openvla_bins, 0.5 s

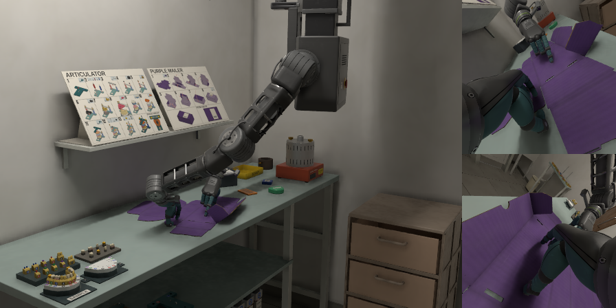R -89 236 2145, -18 96 23, -25 19 -95, 69, tips 15 -11 122, 15 103 124, 6 44 74, -10 40 66. L -223 272 1997, 2 94 33, -29 33 -90, 21, tips 16 -22 106, 17 -72 108, 6 -43 74, -10 -40 66. Base. Camera 671, 0 -98 -20

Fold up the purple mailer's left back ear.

128 128 128 128 128 128 143 129 128 128 128 128 128 128 128 128 128 128 128 128 136 129 128 128 128 56 128 128 128 128 128 128 128 128 128 128 128 128 128 128 128
